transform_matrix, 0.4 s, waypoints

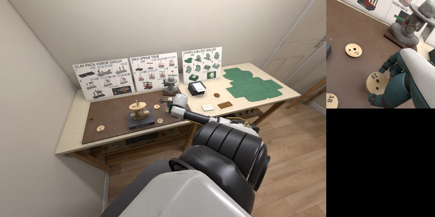R 383 -458 67, 11 13 -99, 76 -65 0, 31, tips 15 13 124, 15 74 125, 6 45 63, -10 42 56, -22 41 51. Base. Head -45 50. Camera 44 -61 694, 45 -45 -77, -71 -71 0
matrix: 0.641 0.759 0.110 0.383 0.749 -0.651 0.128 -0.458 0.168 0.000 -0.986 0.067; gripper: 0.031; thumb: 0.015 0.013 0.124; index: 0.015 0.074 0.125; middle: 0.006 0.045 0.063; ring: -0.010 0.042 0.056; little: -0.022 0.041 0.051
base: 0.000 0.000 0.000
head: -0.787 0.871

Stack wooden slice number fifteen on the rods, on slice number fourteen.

matrix: 0.377 0.924 0.064 0.394 0.911 -0.382 0.157 -0.455 0.169 -0.001 -0.986 0.073; gripper: 0.016; thumb: 0.015 0.026 0.123; index: 0.016 0.063 0.123; middle: 0.006 0.044 0.063; little: -0.021 0.040 0.051
base: 0.000 0.000 -0.001
head: -0.786 0.872
